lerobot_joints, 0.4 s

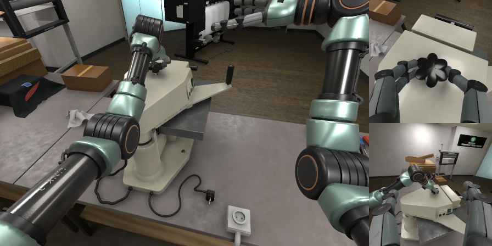R joints 71 -6 73 63 -85 49, 669 26 677, 32 93 -17, 94 -30 13, 126, tips 0 -75 145, 12 73 147, -12 74 147. L joints 71 1 53 -14 -84 107, 811 301 456, 62 24 -75, 36 -93 0, 50, tips 0 35 145, 12 -33 146, -12 -32 146. Torso joints 805. Camera 138 19 775, 73 17 -66, 22 -97 0
{"right_j1.pos": 71.2, "right_j2.pos": -5.9, "right_j3.pos": 73.0, "right_j4.pos": 63.4, "right_j5.pos": -85.5, "right_j6.pos": 49.2, "right_grip.pos": 100, "right_thumb_x.pos": 0.0, "right_thumb_y.pos": -75.3, "right_thumb_z.pos": 145.5, "right_index_x.pos": 11.5, "right_index_y.pos": 73.4, "right_index_z.pos": 146.9, "right_middle_x.pos": -11.5, "right_middle_y.pos": 74.1, "right_middle_z.pos": 146.8, "left_j1.pos": 71.4, "left_j2.pos": 0.7, "left_j3.pos": 52.9, "left_j4.pos": -13.5, "left_j5.pos": -84.4, "left_j6.pos": 107.0, "left_grip.pos": 40, "left_thumb_x.pos": 0.0, "left_thumb_y.pos": 34.7, "left_thumb_z.pos": 145.0, "left_index_x.pos": 11.5, "left_index_y.pos": -32.6, "left_index_z.pos": 146.1, "left_middle_x.pos": -11.5, "left_middle_y.pos": -32.0, "left_middle_z.pos": 146.3, "t1.pos": 804.9}

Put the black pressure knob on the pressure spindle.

{"right_j1.pos": 71.2, "right_j2.pos": -5.9, "right_j3.pos": 73.0, "right_j4.pos": 63.3, "right_j5.pos": -85.5, "right_j6.pos": 49.2, "right_grip.pos": 100, "right_thumb_x.pos": 0.0, "right_thumb_y.pos": -74.9, "right_thumb_z.pos": 145.8, "right_index_x.pos": 11.5, "right_index_y.pos": 73.4, "right_index_z.pos": 147.1, "right_middle_x.pos": -11.5, "right_middle_y.pos": 73.4, "right_middle_z.pos": 146.8, "left_j1.pos": 69.2, "left_j2.pos": 4.8, "left_j3.pos": 56.7, "left_j4.pos": -0.9, "left_j5.pos": -84.4, "left_j6.pos": 93.6, "left_grip.pos": 28, "left_thumb_x.pos": 0.0, "left_thumb_y.pos": 19.5, "left_thumb_z.pos": 141.7, "left_index_x.pos": 11.5, "left_index_y.pos": -19.3, "left_index_z.pos": 143.5, "left_middle_x.pos": -11.5, "left_middle_y.pos": -19.4, "left_middle_z.pos": 143.6, "t1.pos": 804.7}
